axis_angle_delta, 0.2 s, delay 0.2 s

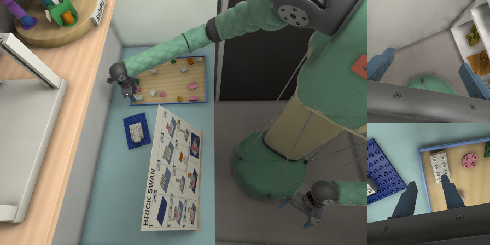R 361 -821 84, 0 1 -100, -74 -67 -1, 41. L 362 143 -11, 50 0 -86, 0 -100 0, 110. Base. Camera 595 -147 1049, -26 -33 -91, -62 77 -11

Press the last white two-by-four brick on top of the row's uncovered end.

right position: -2.1 -2.0 -1.1; rotation: -0.34 0.22 -0.91 1.6
left position: 0.0 0.0 0.0
base: 0.0 0.0 0.0
